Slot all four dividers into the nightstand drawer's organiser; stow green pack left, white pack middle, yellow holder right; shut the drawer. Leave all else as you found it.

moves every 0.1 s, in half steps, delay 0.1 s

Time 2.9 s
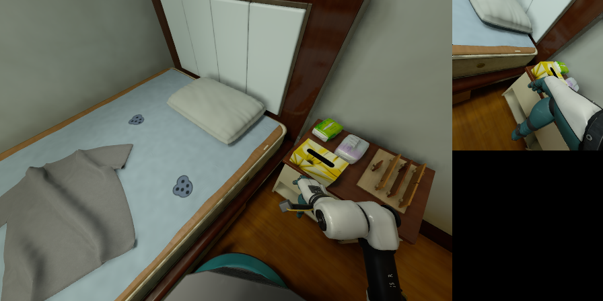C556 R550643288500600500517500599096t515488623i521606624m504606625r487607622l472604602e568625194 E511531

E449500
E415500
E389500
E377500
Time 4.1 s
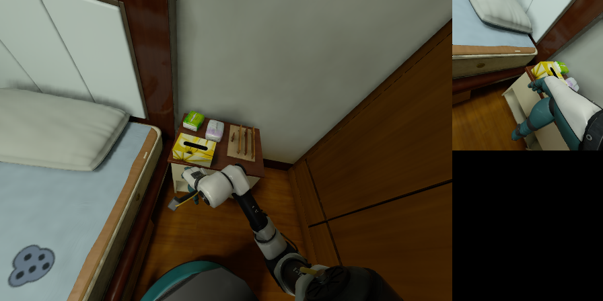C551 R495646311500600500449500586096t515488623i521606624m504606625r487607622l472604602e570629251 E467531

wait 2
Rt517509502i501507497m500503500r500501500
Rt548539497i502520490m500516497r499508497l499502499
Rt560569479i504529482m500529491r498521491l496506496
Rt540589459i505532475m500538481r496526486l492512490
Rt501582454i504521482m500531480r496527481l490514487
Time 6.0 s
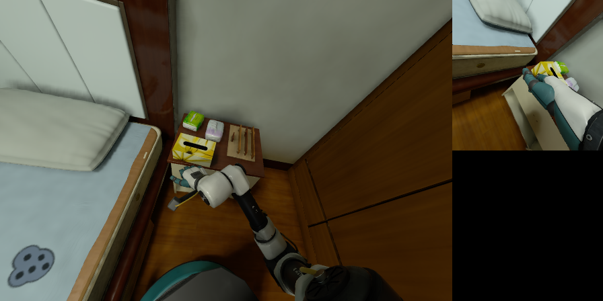C550 R495646311500600500449500586000t564596579i523581605m504585611r487580607l468571593e570629251 E467531

Rt509496493l503496502
Rt525485492l503496502
Rt529480492l502496502
Rt528478491
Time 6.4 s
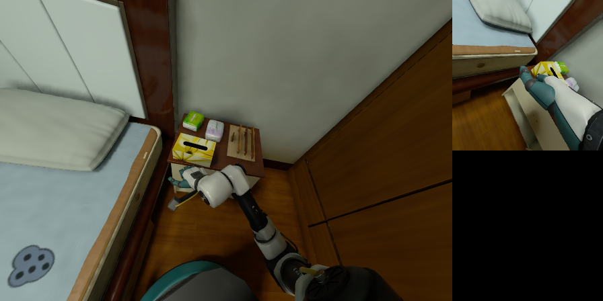C550 R495646311500600500449500586000t583586573i523580605m504584611r487578606l471566597e570629251 E467531

Rt521479489l500500502
Rt515481490l500502502
Rt512482491l500503502
Rt510481491l500503502
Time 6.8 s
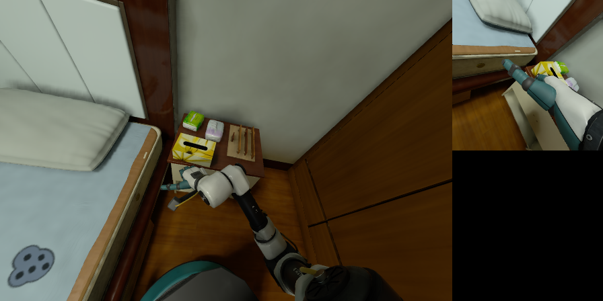C550 R495646311500600500449500586007t609561561i523580605m504584611r487578606l472565599e570629251 E467531

Rt509479491l499503502
Rt507479491l499502502
Rt506479491l500502502
Rt504479490l500503502
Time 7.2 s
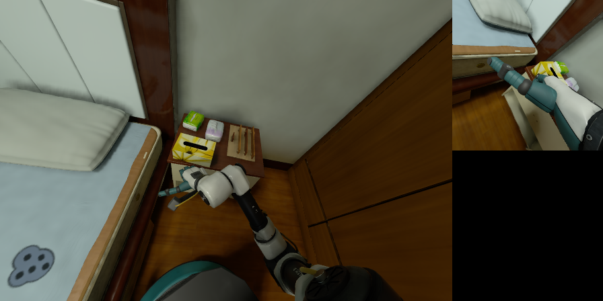C550 R495646311500600500449500586027t619540551i523580605m504584611r487578606l471568602e570629251 E467531

Rl500503502
Rl500503502
R500494498l500503501
Rl500504501
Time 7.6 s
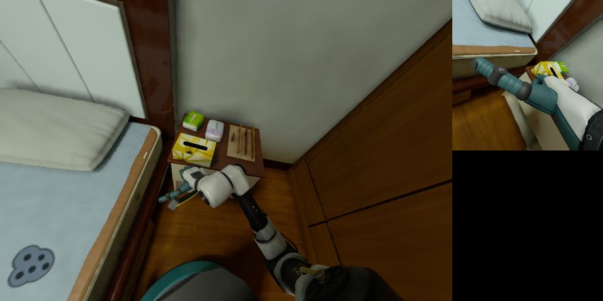C550 R495646311500600500449500586047t623520542i523580605m504584611r487578606l471572604e570629251 E467531

Rl499504501
hold
Rl499503501
Rl500503501
R498496498l500503501
R494498496498502504500l500503501
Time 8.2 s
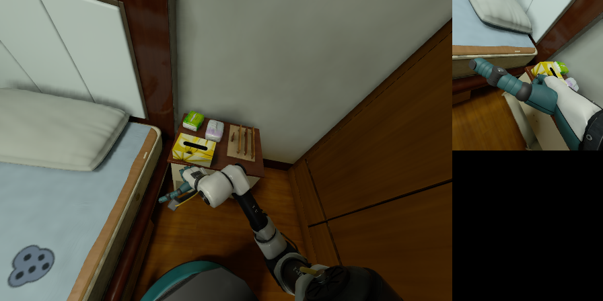C550 R495646311500600500449500586048t623519541i523580605m504584611r487578606l470579606e570629251 E467531

R488502497496504510500l500503501
R482508495493508516500l500504500
R474512495489510525500l500504500
R466516494486514533500l499504500
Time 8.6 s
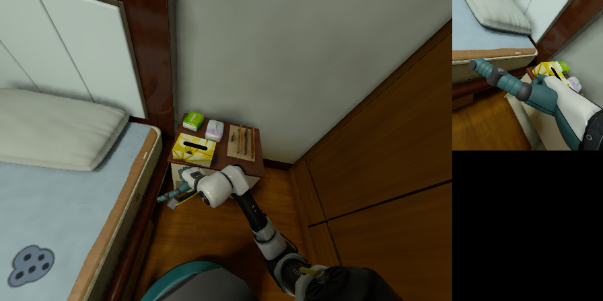C550 R492648310492600496452500588048t623519541i523580605m504584611r487578606l470583607e571629250 E467531

R462516494482520541500
R458516492476526547500l499503500
R458514494473530553500l500503500
R460512498467536558500l500503500
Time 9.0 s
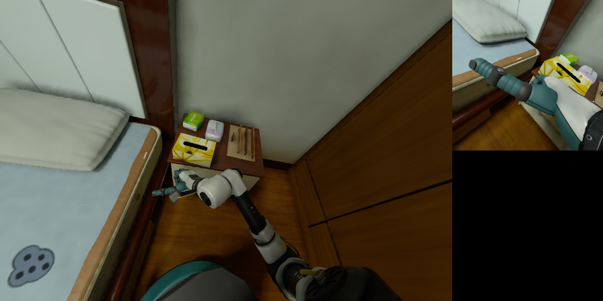C550 R484651308467593486463501593048t623519541i523580605m504584611r487578606l470587607e571629248 E467531

R466512506461542562500l500503500
R477510513459548564500l500503500
R489510521455556568500l499504499
R503510528451560570500l499504499
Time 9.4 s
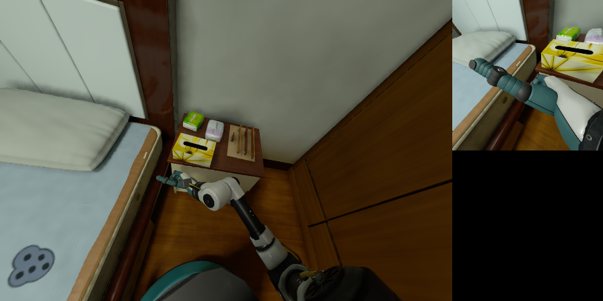C550 R476653309429567478486517597048t623519541i523580605m504584611r487578606l469591607e573629243 E467531

R520514537451564568500l499504499
R540522544451568566500l500503499
R558530549451572566500l500503499
R578540548453574564500l500504499
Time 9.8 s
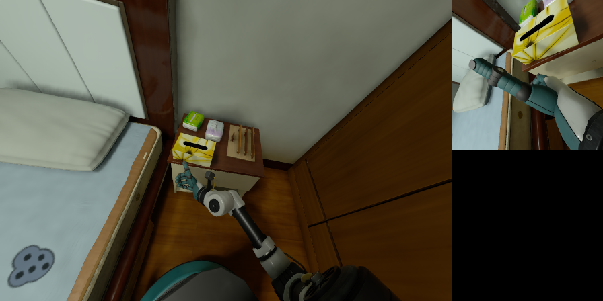C550 R479655319402517505513556582048t623519541i523580605m504584611r487578606l469596606e575629235 E467531

R592546545457574560500l500503499
R604554537461574554500l499503499
R612560529466572550500l499504498
R615560516472568543500
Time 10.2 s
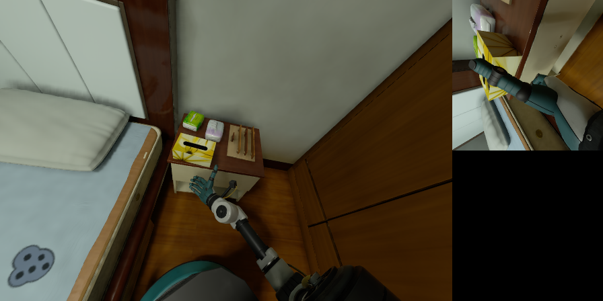C550 R495663329412490546519582554048t623519541i523580605m504584611r487578606l469600604e577628231 E467531

R610558507478562537500l500502499
R604554499482558531500
R592546493485550525500
R578538490489540521500
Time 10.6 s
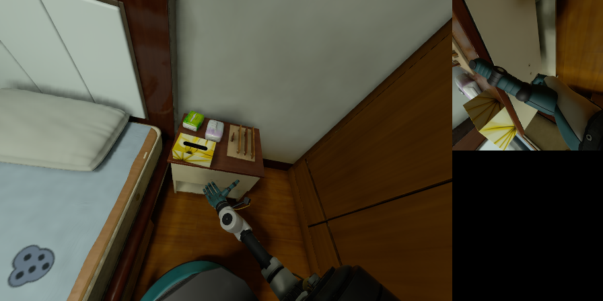C550 R519674334444483581514594530048t623519541i523580605m504584611r487578606l468603603e578627227 E467531

R560526491493530514500
R538516492496520508500
R518506493498510504500
hold
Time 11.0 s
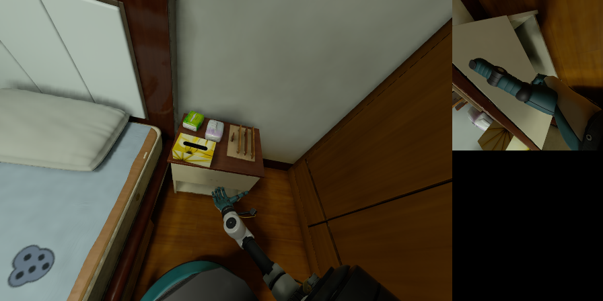C550 R533681334466484593509597521048t623519541i523580605m504584611r487578606l468603603e578627225 E467531

hold
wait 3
R498494500
hold
hold
